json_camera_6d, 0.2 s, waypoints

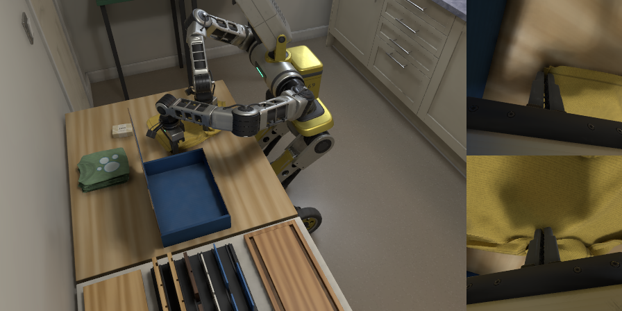R -105 -111 1560, 2 70 72, 51 -62 59, 3. L -219 -24 1482, 2 70 72, -54 -60 60, 4. Base. Camera 1052, -2 -70 -71
{"right": {"position": [-0.105, -0.111, 1.560], "rotation": [-0.860, -0.351, 0.370, 0.509, -0.624, 0.593], "gripper": 0.003}, "left": {"position": [-0.219, -0.024, 1.482], "rotation": [-0.844, 0.395, -0.364, -0.536, -0.598, 0.596], "gripper": 0.004}, "base": [0.000, 0.000, 0.000]}

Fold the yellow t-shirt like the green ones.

{"right": {"position": [-0.106, -0.109, 1.559], "rotation": [-0.861, -0.350, 0.369, 0.508, -0.623, 0.595], "gripper": 0.001}, "left": {"position": [-0.218, -0.022, 1.482], "rotation": [-0.844, 0.396, -0.362, -0.537, -0.595, 0.598], "gripper": 0.005}, "base": [0.000, 0.000, 0.000]}
